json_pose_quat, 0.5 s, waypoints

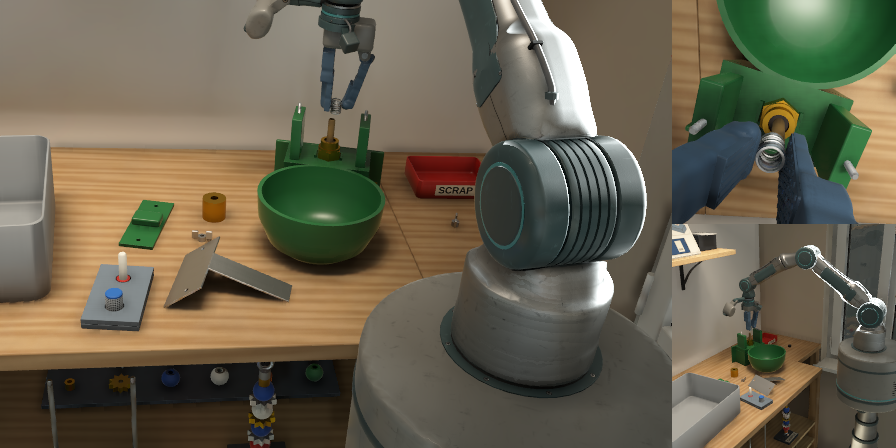R 633 297 204, 0 1 -100, -8 100 1, 18. Base. Camera -701 149 741, 86 8 -50, 14 -99 9
{"arm": {"position": [0.633, 0.297, 0.204], "rotation": [0.002, -0.041, 0.999, 0.004], "gripper": 0.018}, "base": [0.000, 0.000, 0.000]}

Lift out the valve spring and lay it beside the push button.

{"arm": {"position": [0.614, 0.195, 0.217], "rotation": [0.001, 0.062, 0.998, 0.002], "gripper": 0.010}}
